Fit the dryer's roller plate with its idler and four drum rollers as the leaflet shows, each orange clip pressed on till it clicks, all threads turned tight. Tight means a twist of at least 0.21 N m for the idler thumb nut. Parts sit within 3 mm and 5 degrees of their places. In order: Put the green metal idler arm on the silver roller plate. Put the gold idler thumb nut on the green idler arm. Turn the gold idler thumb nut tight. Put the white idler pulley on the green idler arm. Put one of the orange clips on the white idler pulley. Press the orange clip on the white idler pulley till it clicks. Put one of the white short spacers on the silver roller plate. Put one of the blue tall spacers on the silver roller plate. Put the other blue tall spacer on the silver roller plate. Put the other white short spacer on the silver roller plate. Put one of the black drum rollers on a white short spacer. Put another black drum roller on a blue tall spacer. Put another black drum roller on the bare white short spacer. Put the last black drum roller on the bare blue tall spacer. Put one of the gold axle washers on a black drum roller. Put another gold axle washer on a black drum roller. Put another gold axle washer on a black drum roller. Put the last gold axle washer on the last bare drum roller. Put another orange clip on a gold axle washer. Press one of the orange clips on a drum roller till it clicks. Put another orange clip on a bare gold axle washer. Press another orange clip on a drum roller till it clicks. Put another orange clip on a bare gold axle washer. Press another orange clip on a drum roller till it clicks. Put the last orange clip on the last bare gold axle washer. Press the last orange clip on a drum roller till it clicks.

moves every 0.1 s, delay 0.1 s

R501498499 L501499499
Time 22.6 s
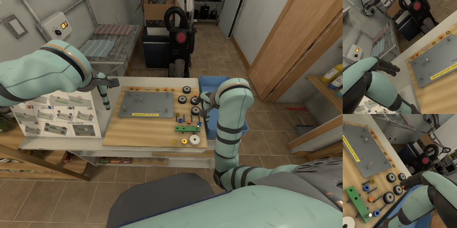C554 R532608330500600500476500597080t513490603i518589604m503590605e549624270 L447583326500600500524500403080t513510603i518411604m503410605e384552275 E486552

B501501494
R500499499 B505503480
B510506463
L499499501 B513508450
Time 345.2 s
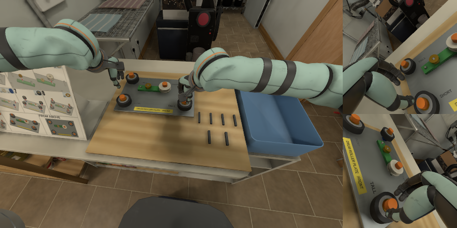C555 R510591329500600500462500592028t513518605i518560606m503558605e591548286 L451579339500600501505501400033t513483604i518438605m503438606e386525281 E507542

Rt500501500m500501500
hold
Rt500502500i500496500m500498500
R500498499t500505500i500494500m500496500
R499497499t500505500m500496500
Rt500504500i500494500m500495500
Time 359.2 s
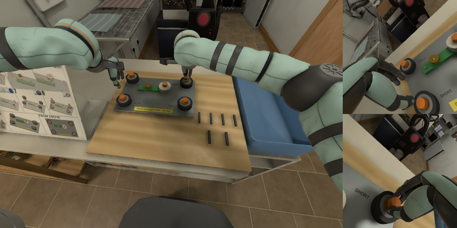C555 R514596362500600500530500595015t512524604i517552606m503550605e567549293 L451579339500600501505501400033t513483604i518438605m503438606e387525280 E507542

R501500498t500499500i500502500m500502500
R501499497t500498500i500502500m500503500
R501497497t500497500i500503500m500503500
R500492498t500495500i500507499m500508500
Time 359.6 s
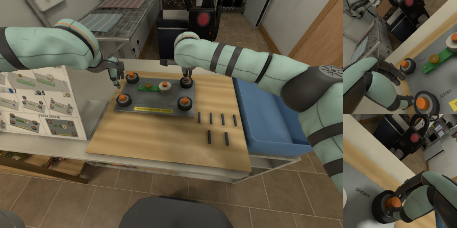C555 R514596362500600500530500595019t512522605i518554606m503552605e567549293 L451579339500600501505501400033t513483604i518438605m503438606e387525280 E507542

R500488498t500497500i500506500
R501490498t500499500i500504500m500505500
R501495499i500501500
hold
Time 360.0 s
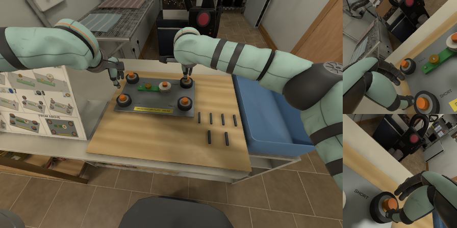C555 R514594361500600500530500595029t512518605i518560605m503559605e567547293 L451579339500600501505501400033t513483604i518438605m503438606e387525280 E507542

hold
R500498498t500504500i500497500m500497500
R500497498t500506500i500495500m500495500
Rm500495500
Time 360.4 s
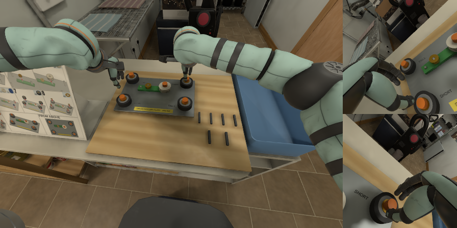C555 R514593361500600500530500595026t512520605i518558605m504559605e567547293 L451579339500600500505500400033t513483604i518438605m503438606e387525280 E507542

R501499499t500505500i500495500m500495500
R501500499t500504500i500495500m500495500
R501501499t500505500i500495500m500495500
R501503499t500505500i500495500m500495500
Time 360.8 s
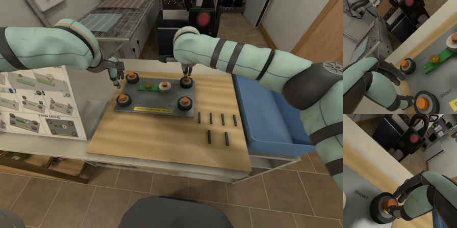C555 R514593362500600500530500595014t512526605i518552605m504552605e567547293 L451579339500600501505501400033t513483604i518438605m503438606e386525280 E507542

R501505498t500505500i500495500m500495500e499501500
R501506498t500505500i500495500m500499500
R501508499t500506500i500500499
R501509499t500507499
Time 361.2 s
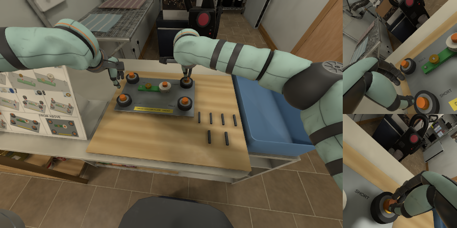C555 R514594362500600500530500595008t512529605i518549606m503551606e567547293 L451579340500600501505501400033t513483604i518438605m503438606e387525281 E507542

Rt500508499
Rt501508497i499493498m500496498
Rt501509497i499491499m500495498
R501507500t501508497i499492499
R501502499t501504498i500498499m500499499
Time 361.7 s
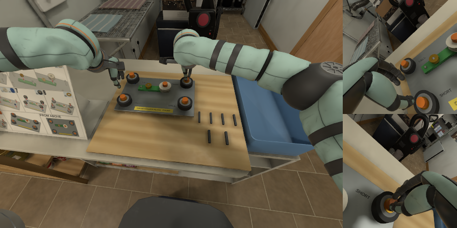C555 R514595363500600500530500595007t512531605i518549605m503551606e566548294 L451579340500600501505501400033t513483604i518438605m503438606e387526282 E507542

R502496499t501495500i500506500m500505500
R502495498t501489500i500511500m500509500
R502495497t500488500i500512500
R502496497i500508500
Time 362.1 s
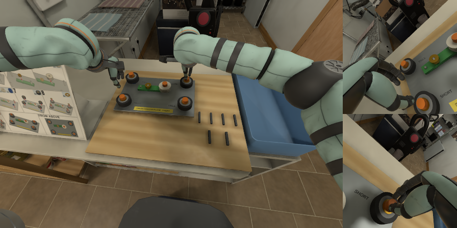C555 R514594361500600500530500595014t513527605i518552606m503555606e567547293 L451579339500600500505500400033t513483604i518438605m503438606e387525280 E507542

R501498498
R501500499t500499500i500501500
R501501499
R501503499
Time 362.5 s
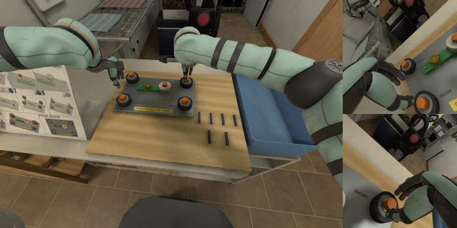C555 R514593362500600500530500595029t512518605i518560605m503560606e567547293 L451579339500600501505501400033t513483604i518438605m503438606e386525280 E507542

R501504498
R501505498
R501505498
hold
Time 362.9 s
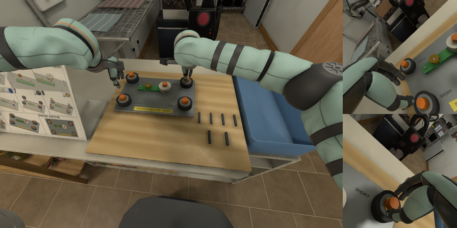C555 R514596361500600500530500595029t512519605i518560605m503560606e567548293 L451579339500600501505501400033t513483604i518438605m503438606e386525280 E507542

R501499499
hold
hold
Rt500504500i500497500m500496500
Rt500506500i500495500m500494500
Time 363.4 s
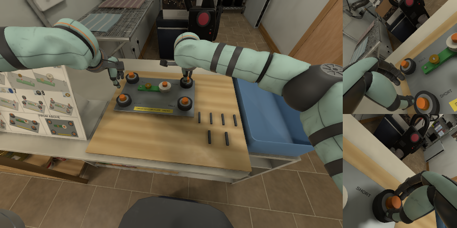C555 R514597361500600500530500595029t512519605i518560605m503560606e567548293 L451579339500600501505501400033t513483604i518438605m503438606e386525280 E507542

Rt500506500i500495500m500494500
Rt500505500i500494500m500494500
Ri500495500m500494500
Rt500500499i500498500m500494500
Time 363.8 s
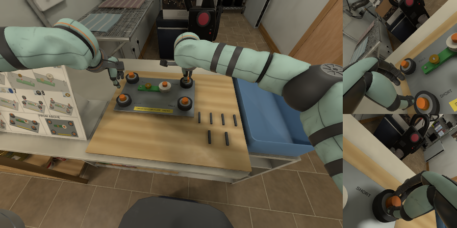C555 R514597361500600500530500595017t512524605i518555606m503553606e567548293 L451579339500600501505501400033t513483604i518438605m503438606e386525280 E507542

Rt500503499i500498499m500498499
Rt501511497i499494498m501497498
Rt502518495i499490497m501496497
Rt502516495
Rt501515496
R501496499m500495498
R501494499i500490497
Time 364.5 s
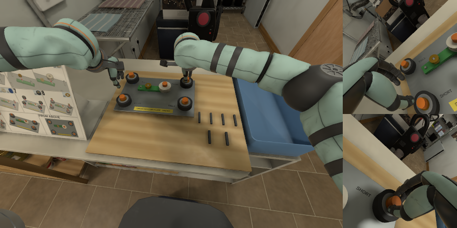C555 R514597361500600500530500595014t513526604i518553605m503551605e567548293 L451579339500600501505501400033t513483604i518438605m503438606e387525280 E507542

Rt502516495
Rt502518493i499489496m500494497
Rt502521492i499488495
Ri499488496
Rt502515495i499491497m501496498
Rt501505499i499497500m500499500
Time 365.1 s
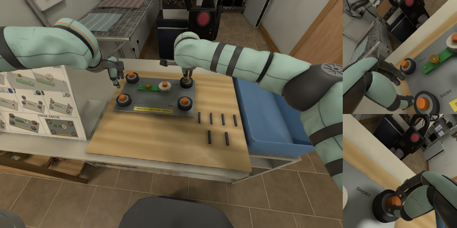C555 R514597361500600500530500595013t512526605i518552605m503550605e567548292 L451579339500600500505501400033t513483604i518438605m503438606e386525280 E507542

Rt500499500i500501500m500501500
Rt500499500i500501500m500501500
Rt500499500i500502500m500502500
Rt500499500i500502500m500502500
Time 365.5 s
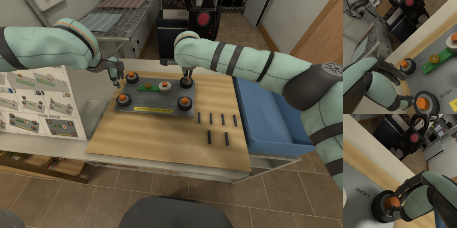C555 R514596361500600500530500595018t512523605i518554606m503552606e567548293 L451579339500600501505501400033t513483604i518438605m503438606e386525280 E507542

Rt500495500i500506500m500507500
Rt501490499i500510499m500512499
Rt501486499i500514499m500516499
Rt500484500i500517500m501517500
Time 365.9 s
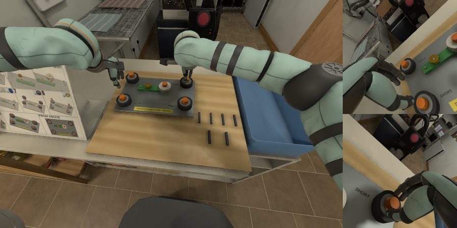C555 R514596361500600500530500595032t512517605i518562605m503561605e567548293 L451579339500600500505500400033t513483604i518438605m503438606e386525280 E507542

R501498498i500512500
hold
Rt500498500
hold
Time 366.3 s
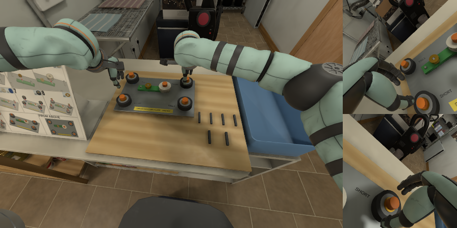C555 R514596361500600500530500595060t512503605i518576605m504575605e567548293 L451579339500600500505501400033t513483604i518438605m503438606e386525280 E507542

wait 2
R501495498
R505488495
R510480491
R520474485
R528471478
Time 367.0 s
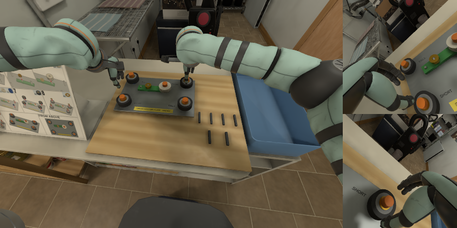C555 R516591360500600500530500595060t512503605i518576605m504575605e571545292 L451579339500600500505500400033t513483604i518438605m503438606e387525280 E507542

R535471473
R538472471
R540474470
R540476469
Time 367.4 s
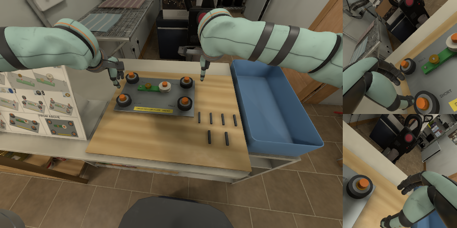C555 R530579349499600501530499595060t512503605i518576605m504575605e588538286 L451579339500600500505500400033t513483604i518438605m503438606e386525280 E507542

R541478469
R542480468
R542483467
R541486469
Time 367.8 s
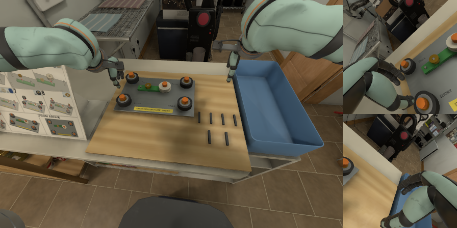C555 R548570336500600501530499595060t512503605i518576605m504575605e606531274 L451579339500600500505500400033t513483604i518438605m503438606e386525280 E507542

R533491475
R523495482
R512498490
hold
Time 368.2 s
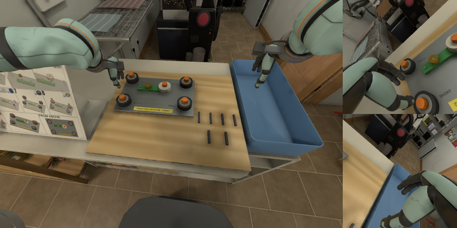C555 R562566325499600501530500595060t512503605i518576605m504575605e617529260 L451579339500600501505501400033t513483604i518438605m503438606e386525281 E507542

hold
hold
hold
hold
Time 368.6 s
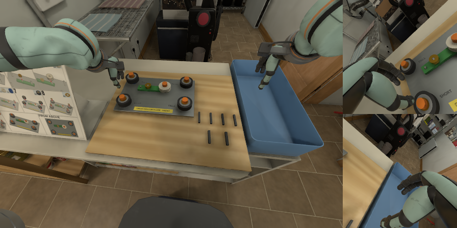C555 R563566324500600500530500595060t512503605i518576605m504575605e618529259 L451579339500600500505500400033t513483604i518438605m503438606e386525281 E507542

hold
hold
hold
hold
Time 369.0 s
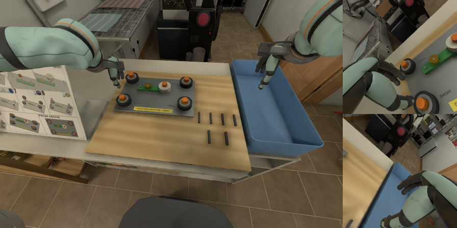C555 R563566324500600500530500595060t512503605i518576605m504575605e618529259 L451579339500600501505501400033t513483604i518438605m503438606e386525281 E507542

hold
hold
hold
hold
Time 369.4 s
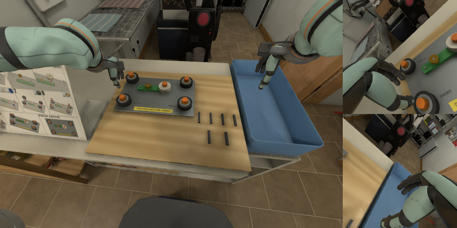C555 R563566324500600500530500595060t512503605i518576605m504575605e618529259 L451579339500600501505501400033t513483604i518438605m503438606e386525281 E507542

done
